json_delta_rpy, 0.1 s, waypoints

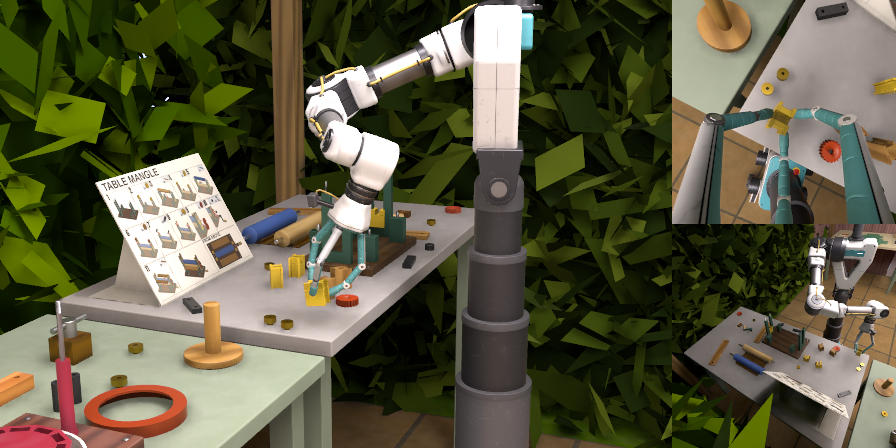R 351 166 75, 40 -3 -92, -22 -97 -6, 34, tips 0 -24 199, 19 11 199, -20 12 199. Base. Camera 6 1903 634, 17 -96 -24, -98 -17 -1

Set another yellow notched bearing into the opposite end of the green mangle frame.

{"arm": {"position": {"x": 2.4, "y": -34.0, "z": 18.3}, "rotation": {"roll": 0.3, "pitch": 3.9, "yaw": -16.4}, "grip": 0.11, "thumb": {"thumb_x": 0.0, "thumb_y": 10.7, "thumb_z": -3.1}, "index": {"index_x": -6.0, "index_y": -9.0, "index_z": -3.0}, "middle": {"middle_x": 7.0, "middle_y": -9.0, "middle_z": -3.0}}, "base": {"forward": -0.1, "left": 0.3, "turn_left": 0.0}}
